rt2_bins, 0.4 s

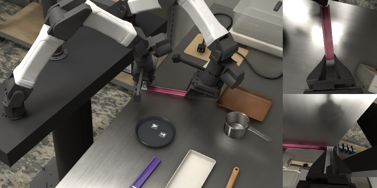R 293 87 23, -17 46 -87, -93 -36 -1, 19. L 430 150 13, -23 -11 -97, -40 92 0, 25. Camera 964 -940 1150, -40 60 -69, 82 58 3

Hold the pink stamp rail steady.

0 130 128 128 130 127 132 225 129 129 128 128 128 131 184
